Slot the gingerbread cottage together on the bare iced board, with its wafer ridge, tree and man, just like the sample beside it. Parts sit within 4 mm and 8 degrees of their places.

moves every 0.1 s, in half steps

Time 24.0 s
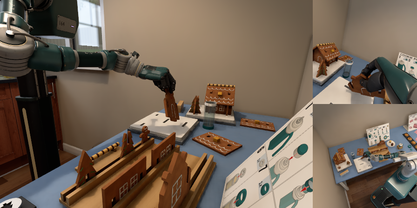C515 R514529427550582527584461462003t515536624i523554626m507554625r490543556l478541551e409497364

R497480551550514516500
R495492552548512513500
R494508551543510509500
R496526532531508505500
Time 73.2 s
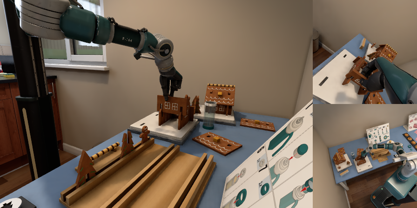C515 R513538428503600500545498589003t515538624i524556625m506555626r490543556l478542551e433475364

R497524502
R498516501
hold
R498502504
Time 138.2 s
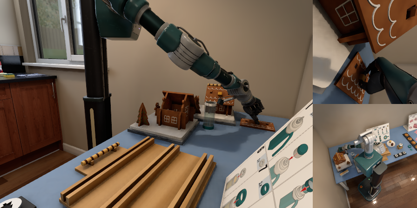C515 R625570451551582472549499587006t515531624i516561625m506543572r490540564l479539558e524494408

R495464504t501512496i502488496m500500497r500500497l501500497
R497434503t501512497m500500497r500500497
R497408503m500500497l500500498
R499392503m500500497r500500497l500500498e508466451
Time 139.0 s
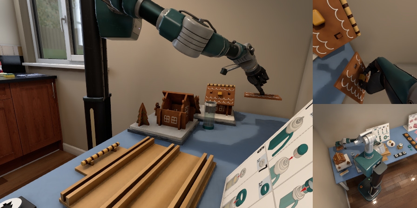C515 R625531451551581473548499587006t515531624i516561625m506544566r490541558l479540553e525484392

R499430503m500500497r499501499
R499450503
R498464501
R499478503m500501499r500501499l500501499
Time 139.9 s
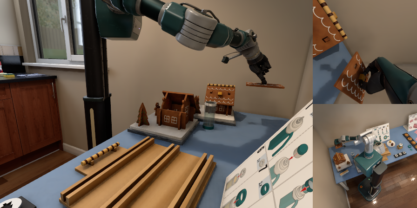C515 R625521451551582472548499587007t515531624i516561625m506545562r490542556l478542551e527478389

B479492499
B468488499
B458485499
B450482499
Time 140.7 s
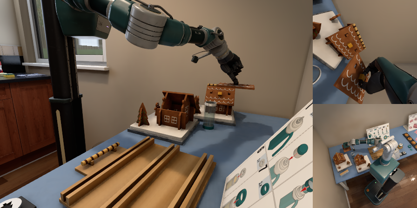C515 R585521441551582472549499587007t516531624i516561625m506545562r490543556l478542551e486479380

B441478499
B444480499
B450482499
B458484499
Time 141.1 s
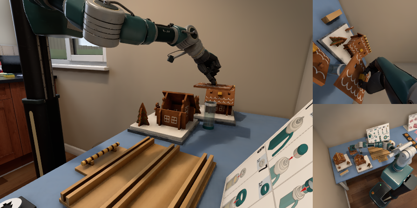C515 R559521435551582472549499587007t516531624i516561625m506545562r490543556l478542551e461479374

B467488499
B477492500
B488496500
hold
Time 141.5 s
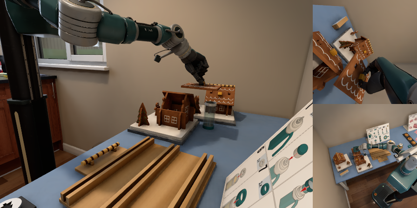C515 R548521432551582472549499587007t516531624i516561625m506545562r490543556l478542551e450479372

hold
hold
hold
hold
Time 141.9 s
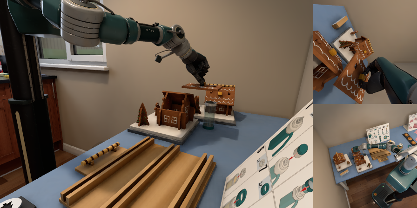C515 R549521432551582472549499587007t516531624i516561625m506545562r490543556l478542551e450479372

hold
hold
hold
hold
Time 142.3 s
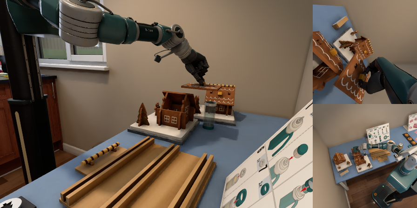C515 R549521432551582472549499587007t516531624i516561625m506545562r490543556l478542551e450479372

hold
R471498488511500496500
R444500470524500490500
R418506453539500483500
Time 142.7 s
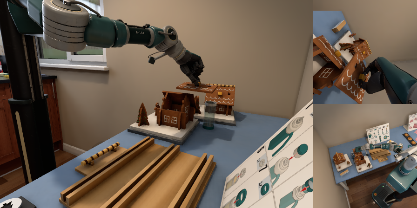C515 R541521428555582482549486586007t516531624i516561625m506545562r490543556l478542551e443482364

R404510451550498478500
R399518453552498473500
R401524461551498471500
R407536473548498472500
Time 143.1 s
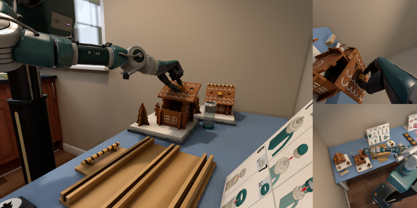C515 R521525419570570512541446574007t516531624i516561625m506545562r490543556l478542551e414493348

R421542484539498472500
R452544501527500481500
R485542518517500488500
R504534526
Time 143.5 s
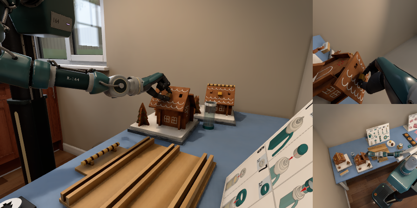C515 R513534420578558525533429562007t516531624i516561625m506545562r490543556l478542551e400501349

R509524522501500497500
R504510513
hold
hold
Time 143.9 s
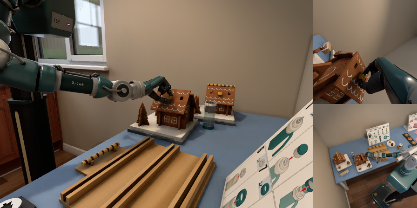C515 R514536422578557524532429562007t516531624i516561625m506545562r490543556l478542551e402503352

R499500503
R499500503
hold
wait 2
R499500503500502500500
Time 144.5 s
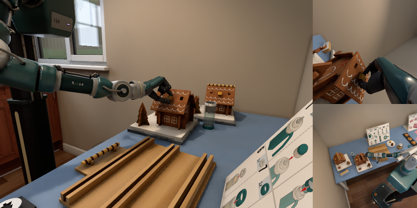C515 R514536422578557524533429562007t516531624i516561625m506545562r490543556l478542551e402503352

R503502501500504500500
R503502503501504502500
R502502506
R500504506
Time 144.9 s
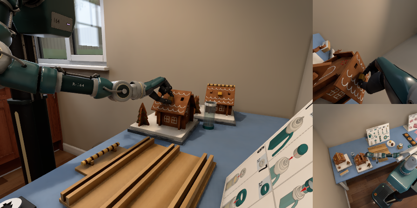C515 R515537422578558523535429561007t516531624i516561625m506545562r490543556l478542551e401505354

R500504506
R501504508
R503504510
R503506510
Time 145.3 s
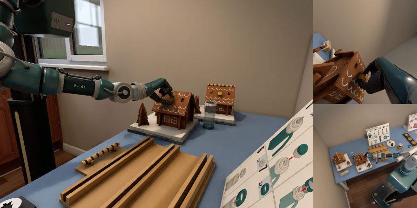C515 R516538423578558523535429561007t516531624i516561625m506545562r490543556l478542551e402506355

R501506508
R501506508
R501506508
R502506508
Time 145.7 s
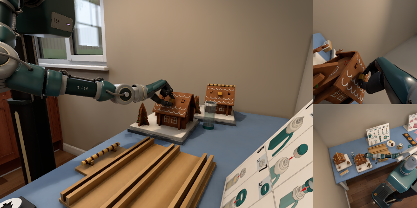C515 R516540424578558523535429561007t516531624i516561625m506545562r490543556l478542551e403506357

R501506508
R500502506t502513497
R499500504
hold
hold
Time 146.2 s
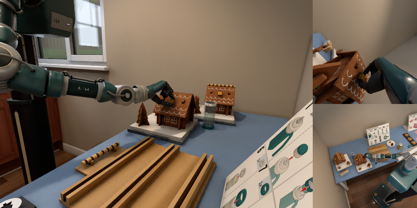C515 R517541425578558523535429561007t516531625i516561625m506545562r490543556l478542551e403507358

hold
R498498501t501506498i500494498
R496496499t500500499i500499500
Rt500499500i500501500
Rt500499500i500502500
R498498501t500498500i500502500
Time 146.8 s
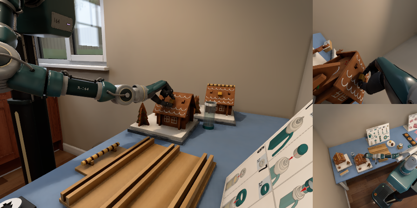C515 R517540425578558523535429561010t516529625i516563626m506545562r490543556l478542551e403507357

Rt500498500i500503500
Rt500492500i500508500m500499504r500499504l500499503
Rt500493500i499508500m500499506r500499503
Rm500501507r500498507l501498506
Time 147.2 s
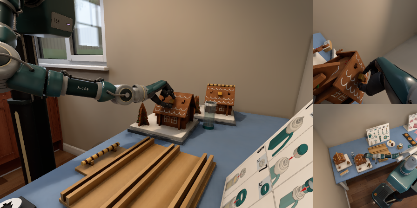C515 R517540425578558523535429561019t516523625i516570626m506544566r490542558l478541553e403507357

Rm500500506r500499504l501499503
Rm500500506l500500502
R501498502m500500502r500500502l500500502
Rt500501500m500500502r500500502
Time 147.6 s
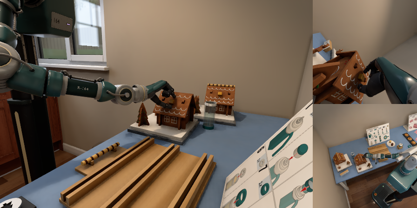C515 R517540425578558523535429561022t515521625i515572626m506544573r490541562l478540556e403507357

Rm500500502r500500502
Rm500500502r500500502l500500502
Rm500500501
R495488497t500502500i500497500r500499502
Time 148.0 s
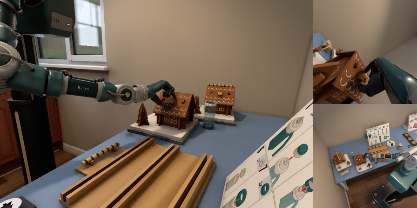C515 R517540425578558523535429561021t516522625i515572626m506544574r490541565l478540559e403507357

R490470489t500505499i500494499m500500499r500499500l501500500
R480458477499504503500t500503500i500497500m500500501r500500501l501499500
R471456469498512507500i500498500m500500501
R459468465498522513500t500505499i501495499m500500499r500500499l500500499
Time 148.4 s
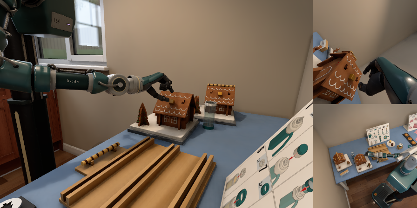C515 R512532418577561518541431559016t516525624i515568626m506544575r490540566l479539559e397506354

R443486455497532522500t500501500i500498500m499500500r499500500l500500501
R434502446497540528500t500505499i500495499m500500499r500500499l500501500
R430512439498548532500t499498500i499502500m500500501r500500501l500500501
R428522435501554535500t499499500i499501500
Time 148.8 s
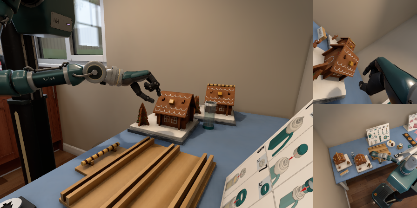C515 R497534405564577495571444542011t515528624i515565625m506544574r490540566l479539559e373518372

R428528435504558539500e431532630
R431530436509558539500e454518599
R433532438514558537500e470506556
R433536438517556534500e478498518
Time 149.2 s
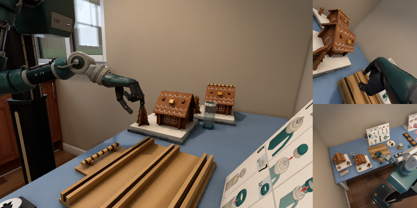C515 R481541390534592483594466503013t515527624i515567625m506544574r490540566l478539560e362522392

R433540436521556533500e482496497
R433546436523556531500e487496498
R433552436526554527500e483494493
R436558439526550523500e485494499
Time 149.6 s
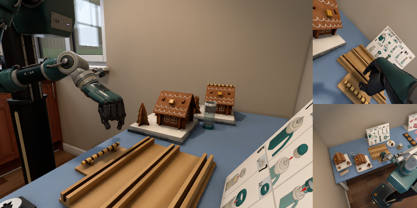C515 R465552376508599493591490461013t515527624i515567625m506544574r490540566l478539560e357521391

R454554456520538517500e490498509
R474542477512524511500e497500511
R489524491e499500498
R497508499501504502500e498498486
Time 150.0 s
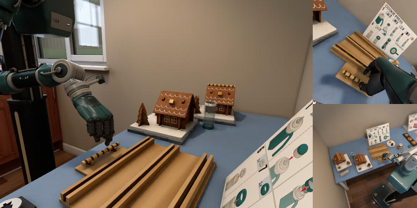C515 R459560371501600500585499447013t515527624i515567625m506544574r490540566l478539560e355520392

hold
R501500502
hold
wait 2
R499502503
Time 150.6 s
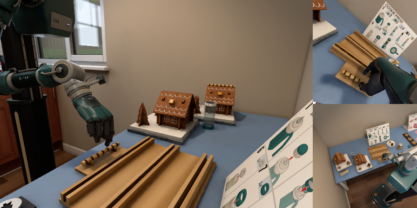C515 R460560371501600500584499446013t515527624i515567625m506544574r490540566l478539560e356520391

R499516503
R496530501
R496536501
R496532501
